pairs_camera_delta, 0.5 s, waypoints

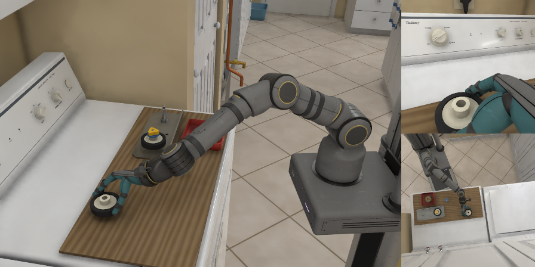R -230 169 1098, -55 84 1, -64 -42 64, 70, tips 13 -1 105, 20 83 106, 5 81 105. Camera 782, 2 -84 -54

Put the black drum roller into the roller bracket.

position x=+8 y=-56 z=-20 rotation rx=+0.0 ry=+0.4 rz=+0.3 grip=-15 thumb thumb_x=+0 thumb_y=+17 thumb_z=+1 index index_x=-1 index_y=-5 index_z=+1 middle middle_x=+0 middle_y=-11 middle_z=+0
